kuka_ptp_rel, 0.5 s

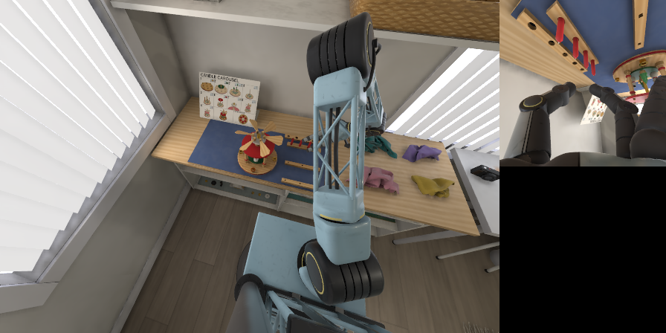R joints -24 49 -50 115 92 72 134, 718 14 180, 31 57 -76, -84 54 6, 23, tips 0 -24 176, 30 123 158, 0 22 178, -30 124 157. Torso joints 524. Base. Camera 5 221 899, 49 13 -86, 26 -96 0

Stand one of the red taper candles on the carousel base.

PTP_REL {A1 4.09, A2 6.77, A3 6.05, A4 5.12, A5 25.43, A6 -3.40, A7 -3.24}
GRIP(24.0)
